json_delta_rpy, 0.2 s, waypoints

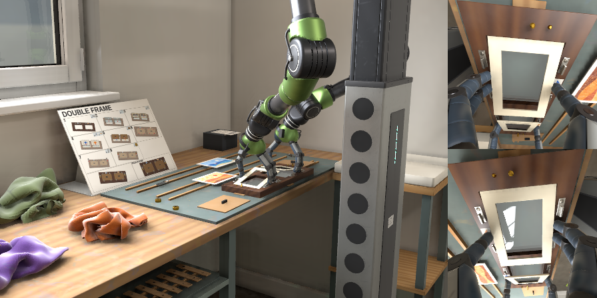R 245 -84 47, -1 19 -98, -100 0 1, 97, tips 0 -57 145, 12 57 146, -12 57 147. L 245 96 48, 0 -23 -97, 100 -1 0, 97, tips 0 57 145, 12 -57 146, -12 -57 146. Base. Camera -673 1575 508, 57 -80 -21, -82 -58 0

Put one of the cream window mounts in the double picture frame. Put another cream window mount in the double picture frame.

{"right": {"position": {"x": -0.2, "y": -1.5, "z": -1.7}, "rotation": {"roll": 0.7, "pitch": -0.2, "yaw": 0.2}, "grip": 0.80, "thumb": {"thumb_x": 0.0, "thumb_y": -2.5, "thumb_z": 0.0}, "index": {"index_x": 0.0, "index_y": 3.0, "index_z": 0.0}, "middle": {"middle_x": 0.0, "middle_y": 3.0, "middle_z": 0.0}}, "left": {"position": {"x": 0.0, "y": -0.2, "z": -0.4}, "rotation": {"roll": 0.0, "pitch": -0.1, "yaw": 0.5}, "grip": 0.80, "thumb": {"thumb_x": 0.0, "thumb_y": 3.0, "thumb_z": 0.0}, "index": {"index_x": 0.0, "index_y": -2.5, "index_z": 0.0}, "middle": {"middle_x": 0.0, "middle_y": -2.5, "middle_z": 0.0}}, "base": {"forward": 0.3, "left": -0.1, "turn_left": 0.0}}
